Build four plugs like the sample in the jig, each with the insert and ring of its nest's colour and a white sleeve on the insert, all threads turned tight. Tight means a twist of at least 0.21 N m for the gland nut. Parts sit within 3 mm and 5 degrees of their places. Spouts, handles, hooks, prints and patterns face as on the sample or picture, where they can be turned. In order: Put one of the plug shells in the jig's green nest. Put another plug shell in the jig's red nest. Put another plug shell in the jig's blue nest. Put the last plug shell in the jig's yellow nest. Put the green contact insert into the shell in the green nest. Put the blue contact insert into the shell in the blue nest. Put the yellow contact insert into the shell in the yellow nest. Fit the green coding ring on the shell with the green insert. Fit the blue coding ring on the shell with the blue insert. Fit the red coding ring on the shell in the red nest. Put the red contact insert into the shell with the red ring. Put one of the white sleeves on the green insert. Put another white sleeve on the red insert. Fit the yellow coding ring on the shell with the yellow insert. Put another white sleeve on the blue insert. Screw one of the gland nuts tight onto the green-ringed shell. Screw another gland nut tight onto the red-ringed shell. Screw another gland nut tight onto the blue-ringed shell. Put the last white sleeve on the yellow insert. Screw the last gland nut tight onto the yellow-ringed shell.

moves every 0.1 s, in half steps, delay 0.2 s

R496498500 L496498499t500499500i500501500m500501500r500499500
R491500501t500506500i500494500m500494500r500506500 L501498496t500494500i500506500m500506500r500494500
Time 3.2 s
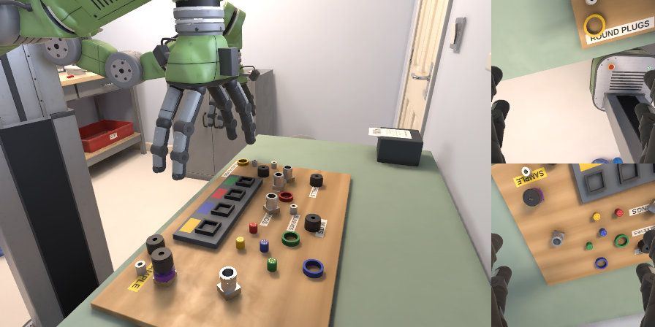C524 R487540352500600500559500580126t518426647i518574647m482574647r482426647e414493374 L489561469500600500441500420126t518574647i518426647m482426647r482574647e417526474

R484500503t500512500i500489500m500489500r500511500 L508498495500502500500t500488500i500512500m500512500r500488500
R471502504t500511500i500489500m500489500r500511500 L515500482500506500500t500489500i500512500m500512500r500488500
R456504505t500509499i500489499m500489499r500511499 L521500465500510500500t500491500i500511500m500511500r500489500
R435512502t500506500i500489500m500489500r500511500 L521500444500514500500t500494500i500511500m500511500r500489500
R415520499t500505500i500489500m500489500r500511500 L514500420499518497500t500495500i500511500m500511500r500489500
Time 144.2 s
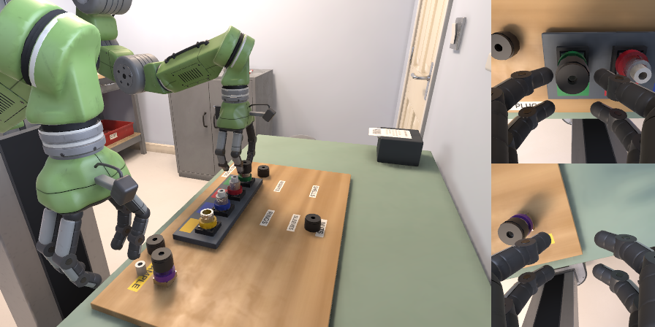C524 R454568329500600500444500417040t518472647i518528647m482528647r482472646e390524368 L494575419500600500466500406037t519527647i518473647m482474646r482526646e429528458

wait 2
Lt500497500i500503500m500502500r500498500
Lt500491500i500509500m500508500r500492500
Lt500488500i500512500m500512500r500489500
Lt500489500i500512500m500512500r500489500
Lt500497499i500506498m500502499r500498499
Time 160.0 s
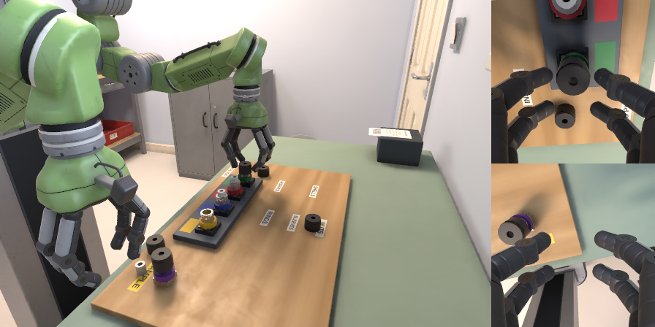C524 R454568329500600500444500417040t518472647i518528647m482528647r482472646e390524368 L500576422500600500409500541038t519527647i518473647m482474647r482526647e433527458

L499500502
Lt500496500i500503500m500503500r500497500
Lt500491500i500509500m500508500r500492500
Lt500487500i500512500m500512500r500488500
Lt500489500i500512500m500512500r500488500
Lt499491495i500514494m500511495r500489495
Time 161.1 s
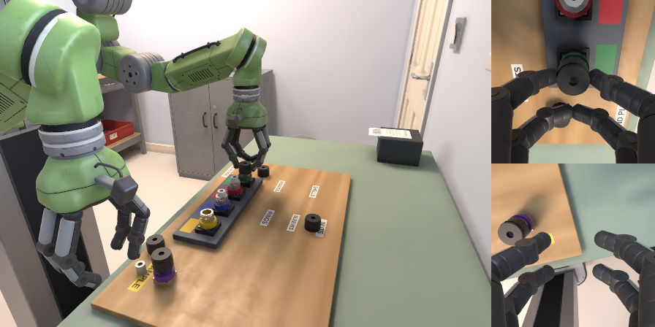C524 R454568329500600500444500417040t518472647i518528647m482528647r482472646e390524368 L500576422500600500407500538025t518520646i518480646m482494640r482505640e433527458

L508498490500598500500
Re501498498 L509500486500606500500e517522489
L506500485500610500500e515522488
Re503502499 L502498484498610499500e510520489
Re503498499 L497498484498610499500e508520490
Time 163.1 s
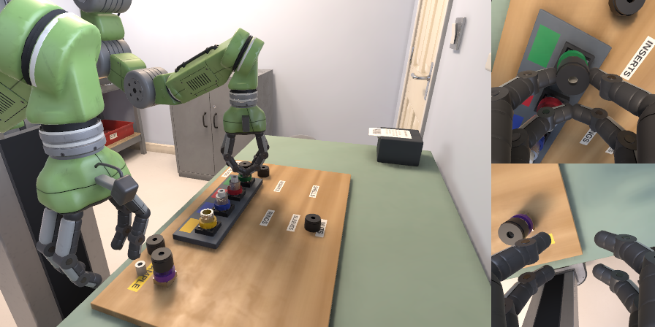C524 R454568329500600500444500417040t518472647i518528647m482528647r482472646e390524368 L498576413500600500600500504024t519519646i518479646m482495641r482505641e436536453

L495500502500520500500
hold
hold
Lt499478491i500530486m500516491r500484491
L497498501499500502500t500492498i500511497m500506498r500494498
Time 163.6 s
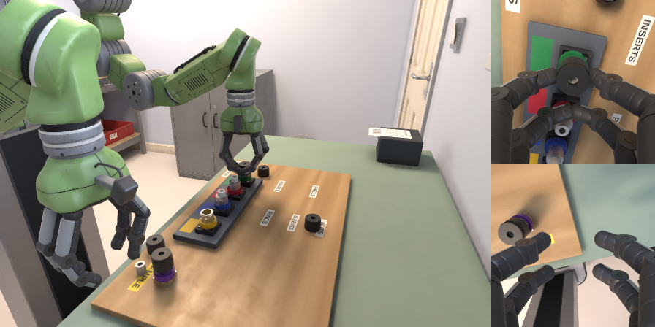C524 R454568329500600500444500417040t518472647i518528647m482528647r482472646e390524368 L497576413501600500598499482024t520520646i518479646m482495641r482505641e435537453

Lt500501500i500500501m500499500r500501500
L499500502500500500500t500501500i500499500m500499500r500501500
Lt499501499i500498499m500499499r500501499
Lt499501499i500498499m500498499r500502499
L497498501t499505499i500495499m500492501r500508501
L497496501t499506500i500494500m500486503r500514503
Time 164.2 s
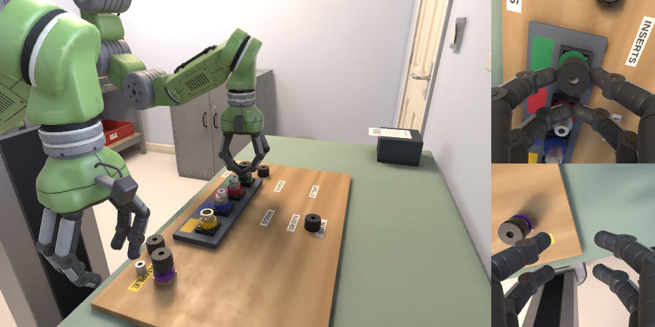C524 R454568329500600500444500417040t518472647i518528647m482528647r482472646e390524368 L497576413500600500598500482029t520522647i518477647m482493642r482507642e436537453

L497492501i500496500m500485504r500515504
L499490502t500500501i500500501m500489504r500512504
L500484500m500493502r500507502
L499480502500498500500t500498500r500504501
L504476508500486500500i500501500
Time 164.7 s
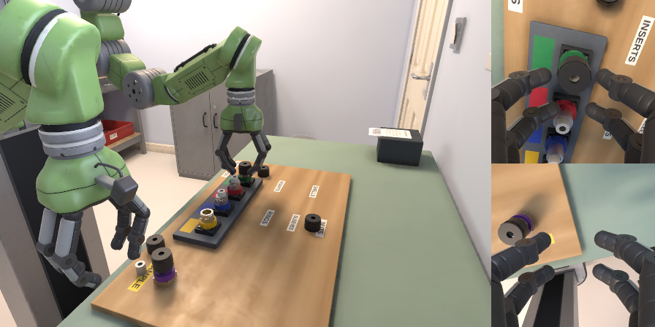C524 R454568329500600500444500417040t518472647i518528647m482528647r482472646e390524368 L497575413500600500598500482040t519528646i518472646m482478645r482522645e436536453

L513474516500470500500
L521478523500450500500
L526484529500436500500m500499500
L529492532500424500500
L530498534500416500500
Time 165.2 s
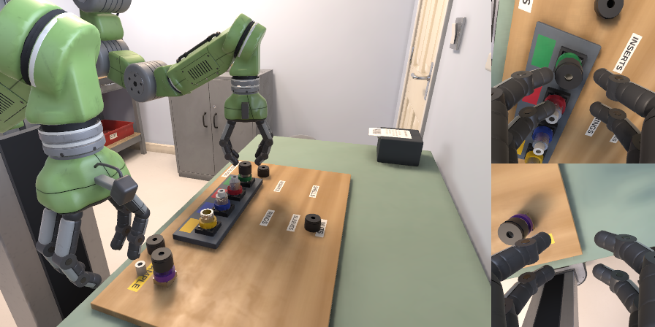C524 R454568329500600500444500417040t518472647i518528647m482528647r482472646e390524368 L500569416500600500600500504037t519526647i518473647m482474646r482526646e437531454

L529502536501412498500
L528504540501412498500
L526510539501412498500
L522514538500412500500
L518518537500412500500
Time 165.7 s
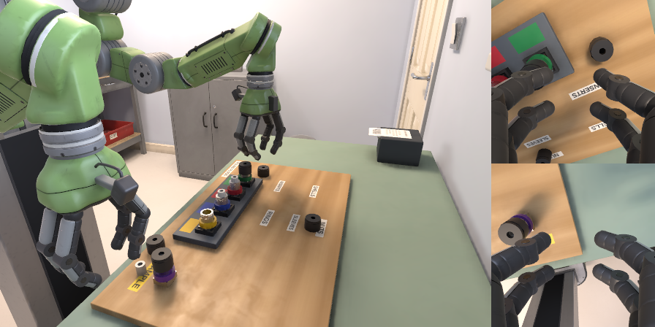C524 R454568329500600500444500417040t518472647i518528647m482528647r482472646e390524368 L508569425500600500569500572037t519526647i518473647m482474646r482526646e440526456

L517520536501414498500
L510520531501422498500
L506520525500432500500
L502516518500448500500
L500512511501466498500
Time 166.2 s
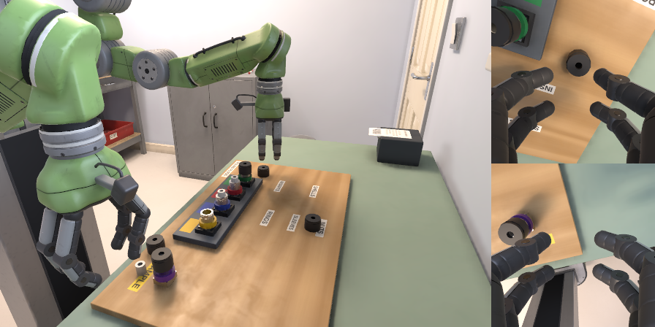C524 R454568329500600500444500417040t518472647i518528647m482528647r482472646e390524368 L513574434500600500496500600037t519526647i518473647m482474646r482526646e441525459

L499504504501482498500
L497500501
hold
hold
L497504503500490500500
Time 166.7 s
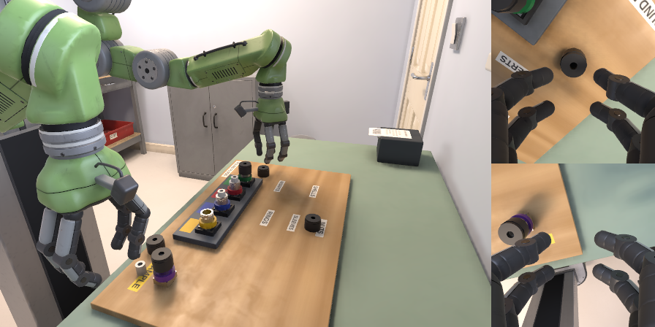C524 R454568329500600500444500417040t518472647i518528647m482528647r482472646e390524368 L514577437500600500468500595037t519526647i518473647m482474646r482526646e441525460

L496510505500478500500
L497516503500478500500
L497520503500486500500
L497526501500492500500
L497530501
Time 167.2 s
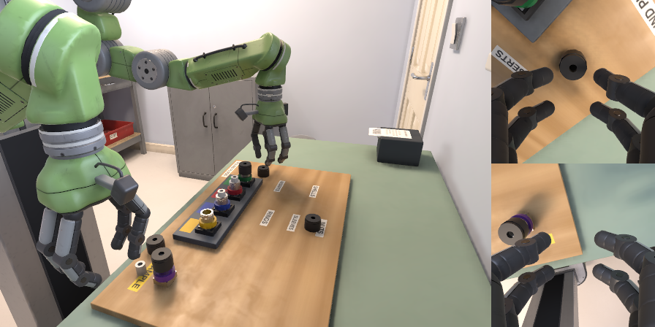C524 R454568329500600500444500417040t518472647i518528647m482528647r482472646e390524368 L514579438500600500457500590037t519526647i518473647m482474646r482526646e441525461

L498526499
L497518501
L499508502
hold
hold
